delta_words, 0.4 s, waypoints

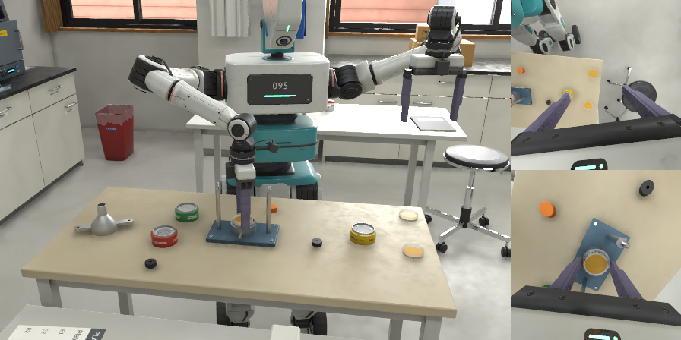R -33 634 1210, 0 100 0, 17 0 -99, 69. L 476 377 1307, 0 100 0, 100 0 8, 128. Base. Camera 693, 0 38 93, 100 0 0

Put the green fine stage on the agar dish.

R up 25 away 5 tipaway 0 L away 1 B500500500
